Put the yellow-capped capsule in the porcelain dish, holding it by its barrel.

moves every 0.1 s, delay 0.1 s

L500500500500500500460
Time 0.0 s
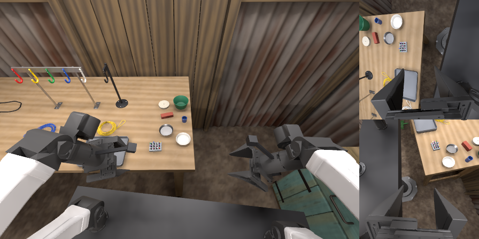C551 R545626300437577512527508596075 L457624303521594525517522404075

L500502505501505502460
L501504513504513505460
L504507524507524508460
L506511534510535511476
L508514538512542512500
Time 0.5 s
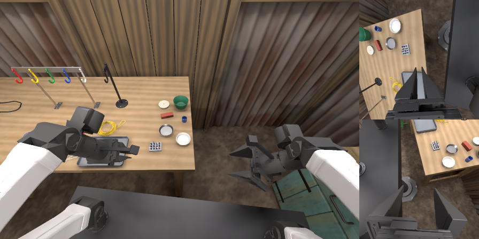C551 R545626300437577512527508596075 L458626309519595526494528404008

L510517538513545512500
L511518536513546511500
L511519535514546511500
L512521534514547511500
L512521533514546511500
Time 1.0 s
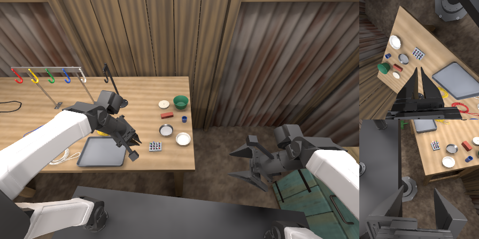C551 R545626300437577512527508596075 L462635326523592531427537442008

L512523532514547511500
L512524529514546510500
L513527526514546510500
L514528525514547510500
L514529523513547511500
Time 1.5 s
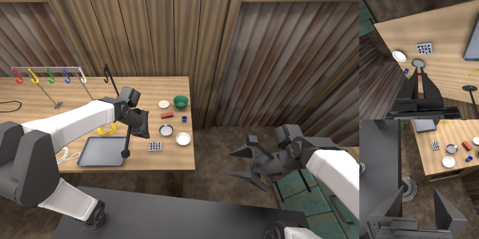C551 R545626300437577512527508596075 L468646339531590532405526517008

L514531520513547511500
L513531516511543509500
L511529511509538508500
L509524507506529506500
L507518504505522504500
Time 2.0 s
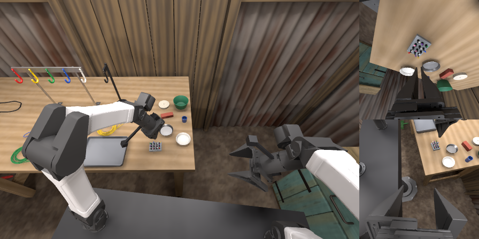C551 R545626300437577512527508596075 L473660347536590524437504577008

L505511503503514502500
hold
L502503500
hold
hold
L504506501499500501500
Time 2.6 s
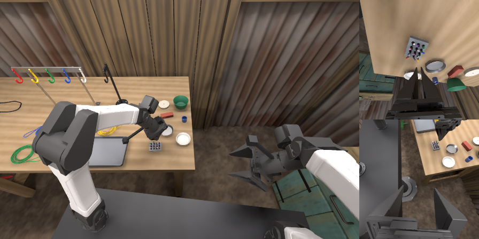C551 R545626300437577512527508596075 L474664348537590522450500586008

L507514504498499502500
L508518505
L506517504499499501500
L503511503499499501500
hold
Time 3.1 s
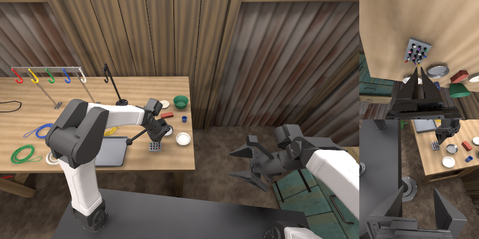C551 R545626300437577512527508596075 L476670348534592520449501586008

hold
hold
L500506499
L499512498
L499515497499500500500
L500514497
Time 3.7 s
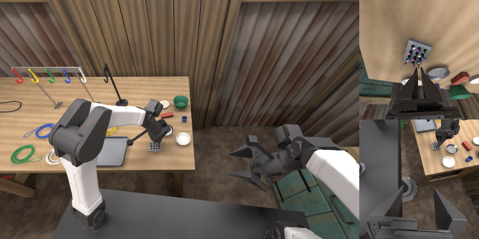C551 R545626300437577512527508596075 L476672349534592520448501585008

hold
hold
L500503498
hold
hold
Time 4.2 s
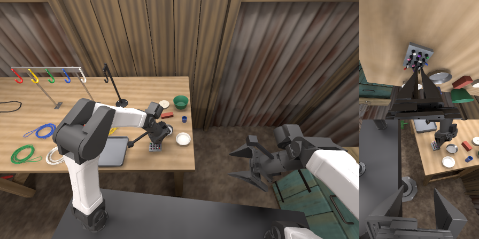C551 R545626300437577512527508596075 L476675348534592519448501586008

hold
L500502499500500500497
hold
hold
hold
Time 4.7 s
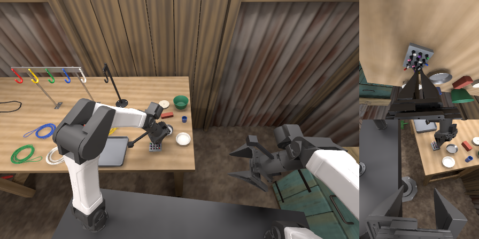C551 R545626300437577512527508596075 L476675348534592519448501586005

hold
L500502499499500500508
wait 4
L501494501500500500500
L502486502501500500500
L501476503
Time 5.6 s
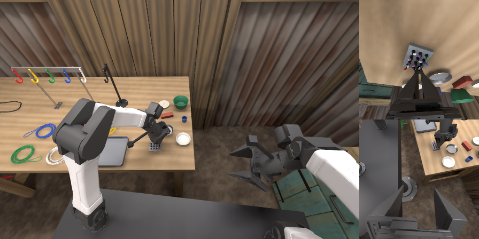C551 R545626300437577512527508596075 L476674348534592519448501586005

L502470503
L512466504502499499500
L523467506
L538476509501498499500
L547487511
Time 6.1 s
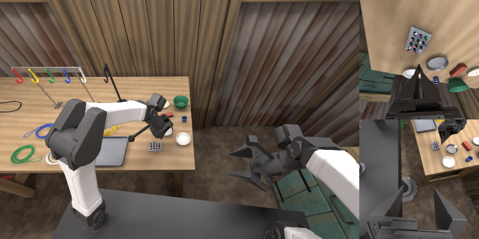C551 R545626300437577512527508596075 L481662350534592521447501585005

L553500512500497499500
L552510511500497500500
L544518509500497500500
L533524507
L519525503500499500500
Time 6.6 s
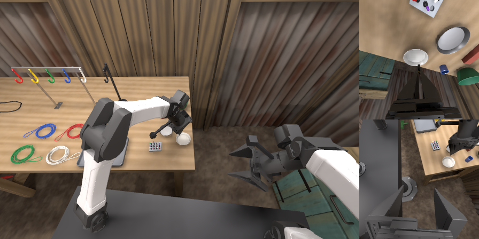C551 R545626300437577512527508596075 L504664355535591523444501583005

L509522501
L503514501
hold
hold
L500504498
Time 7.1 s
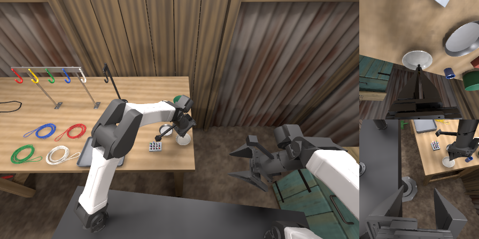C551 R545626300437577512527508596075 L507670356536590524444500583005

L500505498
L499511499
L499517499
L499519498
L499516499
L500510498
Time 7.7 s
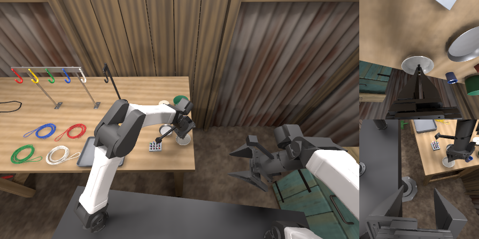C551 R545626300437577512527508596075 L507675356535591523443501582005

hold
hold
L498506498499500501525
hold
L499506497
hold
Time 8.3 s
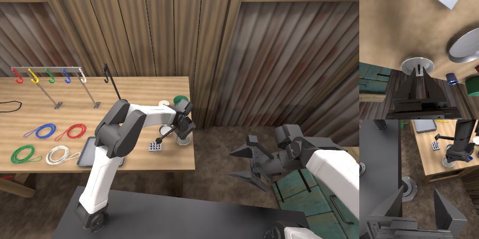C551 R545626300437577512527508596075 L507675356536590524443501582029

L499504498
L498493498
L498480497
L494461495
L490447495
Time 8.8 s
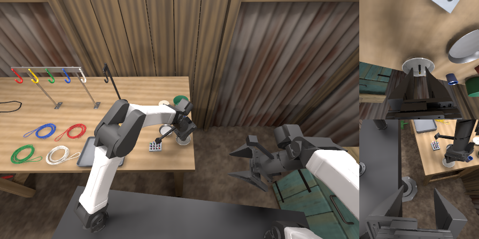C551 R545626300437577512527508596075 L506673356535591523443501582030

L487448493
L487459493
L491477494
hold
hold
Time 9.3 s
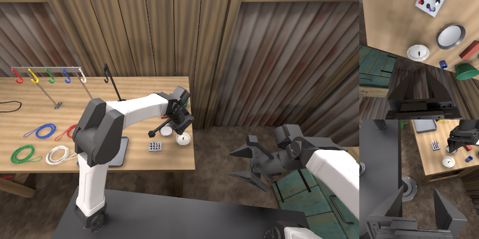C551 R545626300437577512527508596075 L501654352535590524443500582030

hold
hold
hold
hold
hold
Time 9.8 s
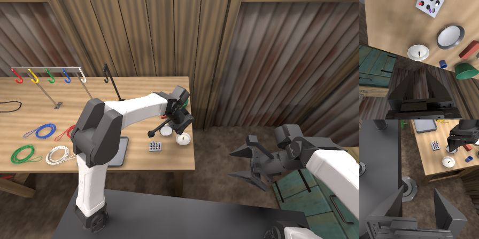C551 R545626300437577512527508596075 L501654352535591524443500582030

hold
hold
hold
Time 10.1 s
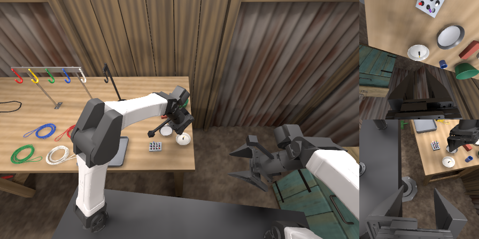C551 R545626300437577512527508596075 L501654352535591524443500582030

hold
hold
hold
hold
hold
hold
hold
hold
hold
hold
hold
hold
hold
hold
hold
hold
hold
hold
hold
hold
hold
hold
hold
hold
hold
hold
hold
hold
hold
hold
hold
hold
hold
hold
hold
hold
hold
hold
hold
hold
hold
hold
hold
hold
hold
hold
hold
hold
hold
hold
hold
hold
hold
hold
L498500498
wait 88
done
